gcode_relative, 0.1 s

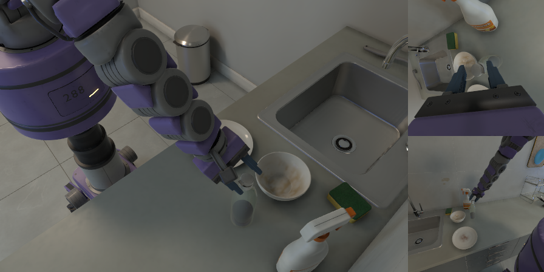R 659 78 992, 44 31 -84, -16 -89 -42, 48. Camera 824 -213 1556, -43 45 -78, 76 65 -4

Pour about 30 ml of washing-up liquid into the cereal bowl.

G91 G1 X-0.2 Y-0.2 Z3.7 A4.0 B-0.7 C0.2 S44.6
